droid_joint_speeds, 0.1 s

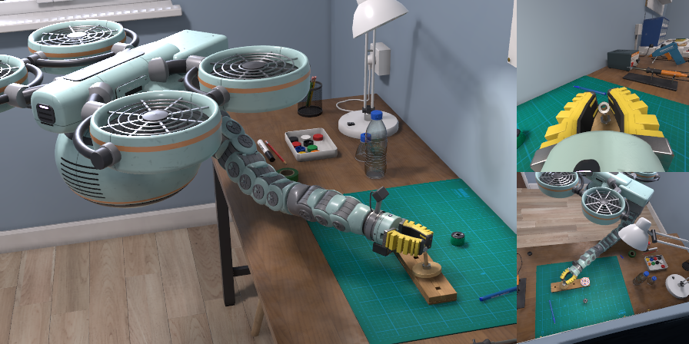R joints 85 18 11 10 37 -4 150, 149 -657 840, -10 -99 -5, -99 10 9, 16. Torso joints 404. Camera -1151 -1167 1694, 73 52 -44, 56 -83 -5

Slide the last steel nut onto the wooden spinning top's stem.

[0.09, 0.00, -0.06, -0.01, 0.02, 0.01, -0.10, 0.85, 0.000]
